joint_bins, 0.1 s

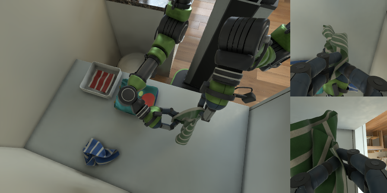R joints 8 15 73 72 -81 160, 529 -78 187, -38 81 -46, -89 -45 -6, 0, tips 0 -4 146, 12 4 147, -12 3 147. L joints -38 18 118 -34 -94 -151, 525 -24 363, 20 2 -98, 97 12 20, 0, tips 0 4 145, 12 -4 146, -12 -4 148. Torso joints 767. Base. Camera 709 -109 831, -32 -20 -93, -43 90 -5

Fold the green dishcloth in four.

128 127 134 123 126 129 1 128 128 128 128 128 128 128 128 128 128 126 130 128 128 128 0 128 128 128 128 128 128 128 128 128 128 128 128 128
